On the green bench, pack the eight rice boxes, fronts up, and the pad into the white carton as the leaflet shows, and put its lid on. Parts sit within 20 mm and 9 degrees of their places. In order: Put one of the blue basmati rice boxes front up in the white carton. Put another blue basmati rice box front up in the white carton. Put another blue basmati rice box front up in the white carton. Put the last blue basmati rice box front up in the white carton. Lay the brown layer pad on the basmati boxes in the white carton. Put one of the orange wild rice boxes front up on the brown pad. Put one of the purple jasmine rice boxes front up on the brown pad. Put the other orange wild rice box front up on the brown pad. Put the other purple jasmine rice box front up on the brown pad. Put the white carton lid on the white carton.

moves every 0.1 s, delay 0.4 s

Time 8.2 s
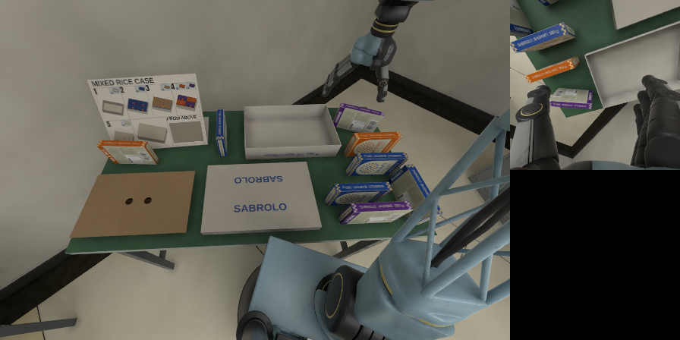C557 R584600396500600500405500533152t500408676i530590678m500590678r470590678e572507283

R500501500
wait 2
Re500497500
hold
Re500493501
R500502499e501491501
Re501490501
Re501491502
Re501489502
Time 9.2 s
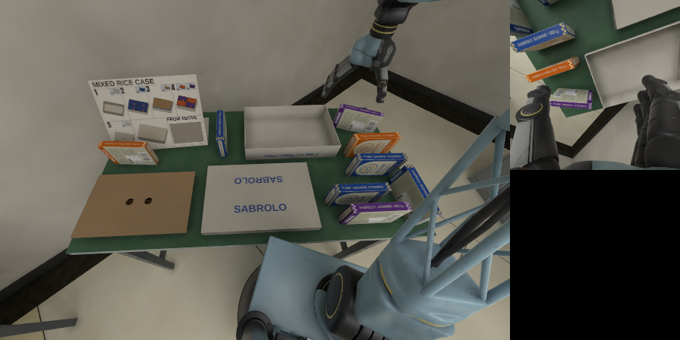C557 R584601396500600500405500533152t500408676i530590678m500590678r470590678e572507284

Re501487503
Re501486503
R500502500e501486504
Re501485504
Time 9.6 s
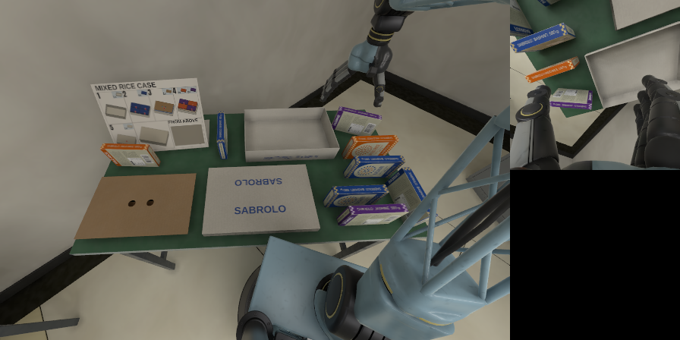C557 R584606395500600500405500533152t500408676i530590678m500590678r470590678e572508284

Re502484504
Re502483504
Re502482505
Re502482505
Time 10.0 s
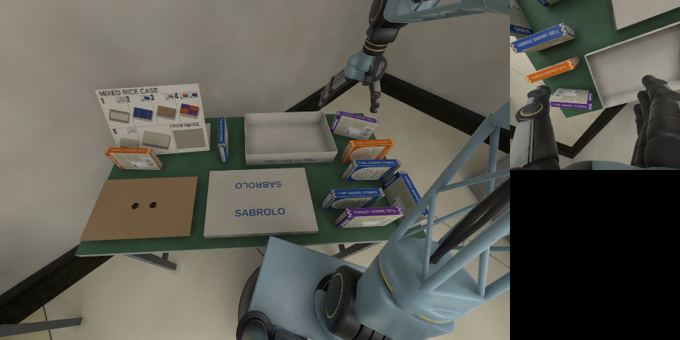C557 R584613396500600500405500533152t500408676i530590678m500590678r470590678e573509286

Re502482505
Re502482506
Re502481506
Re503481506
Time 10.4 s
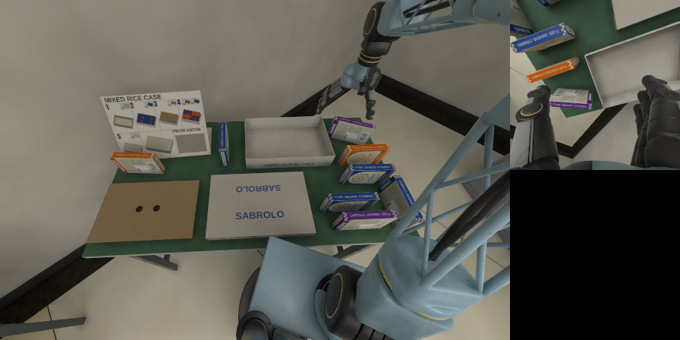C557 R584621396500600500406500533152t500408676i530590678m500590678r470590678e574511289

Re503482507
Re503482507
R500501499e502482507
Re502482507
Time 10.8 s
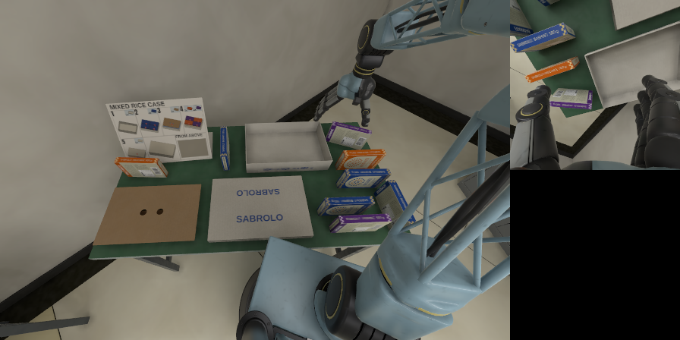C557 R584630396500600500406500533152t500408676i530590678m500590678r470590678e575512292

Re503483507
Re503483507
Re503483507
Re503483508
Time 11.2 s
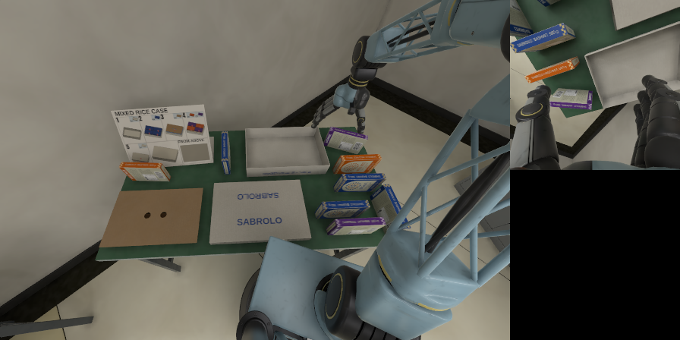C557 R584639395500600500406500533152t500408676i530590678m500590678r470590678e577514296

Re502483508
R500500500e502484508
Re503485508
Re503485508
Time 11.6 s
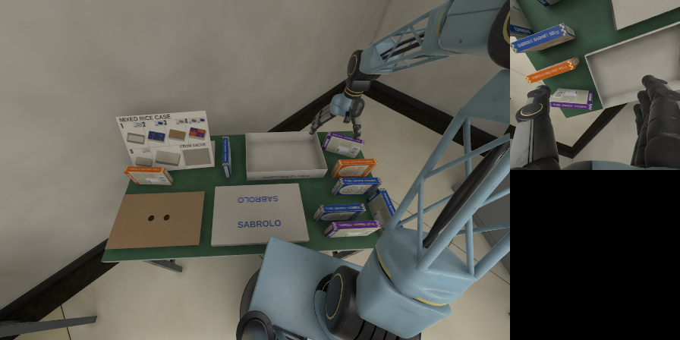C557 R585648396500600500406500533152t500408676i530590678m500590678r470590678e578517300

R500500499e502484508
Re502484509
Re502485509
Re502486509
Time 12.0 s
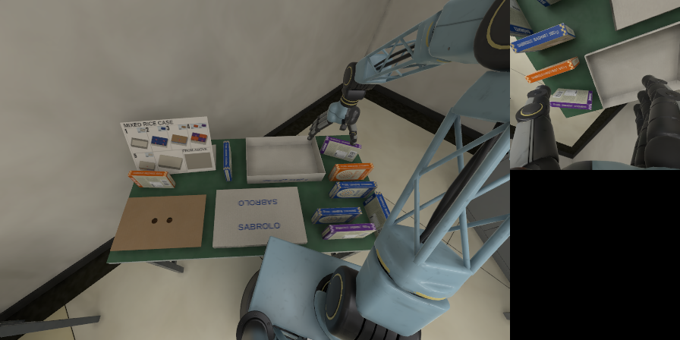C557 R585657396500600500406500533152t500408676i530590678m500590678r470590678e579519304

Re502487509
Re502488507
Re501490506
Re501491505
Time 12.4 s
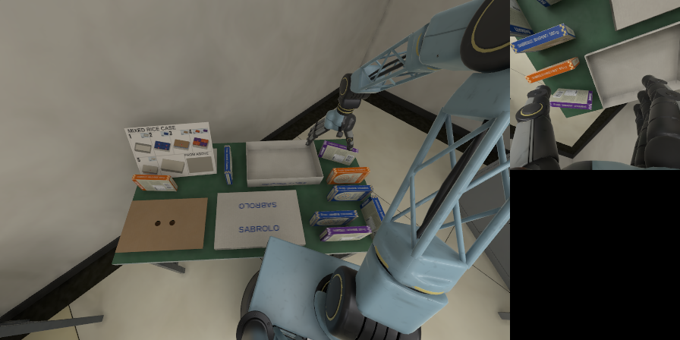C557 R584666396500600500406500533152t500408676i530590678m500590678r470590678e581522309

Re501491504
Re501492503
R500500500
Re500495501
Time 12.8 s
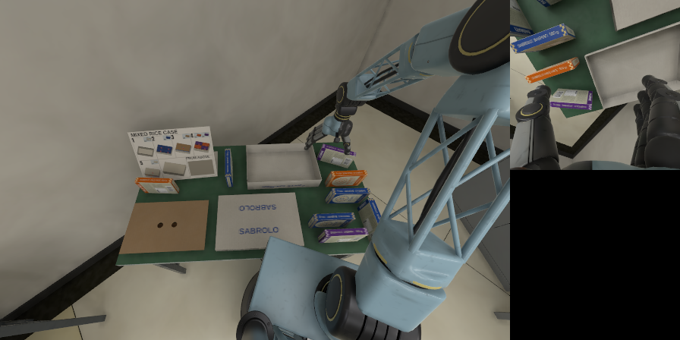C557 R584673395500600500406500533152t500408676i530590678m500590678r470590678e582525313

hold
Re500495501
hold
hold
